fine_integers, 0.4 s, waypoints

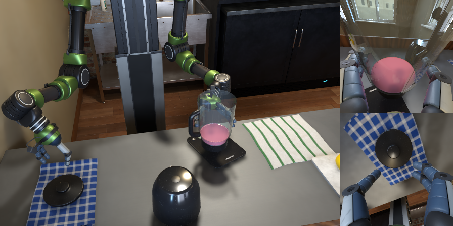R 581 -350 156, -1 -1 -100, -42 -91 1, 69, tips 0 -44 145, 12 43 147, -12 43 147. L 534 235 196, 98 -11 -15, -12 -99 0, 121, tips 0 66 146, 12 -73 146, -12 -71 147. Camera 1385 -51 892, -80 11 -59, 16 99 -3
58141,-34970,15612,30554,-6726,-60,6918,0,-4352,14505,1152,4280,14652,-1151,4272,14650,53352,23508,19566,23247,-1380,19977,12121,0,6640,14622,1152,-7324,14640,-1152,-7059,14689

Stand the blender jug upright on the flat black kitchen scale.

58113,-34996,15611,30556,-6726,-54,6991,0,-4465,14502,1152,4317,14653,-1151,4309,14652,48872,26919,15875,23667,-305,20457,10615,0,4003,14940,1151,-5704,15133,-1152,-4359,15190
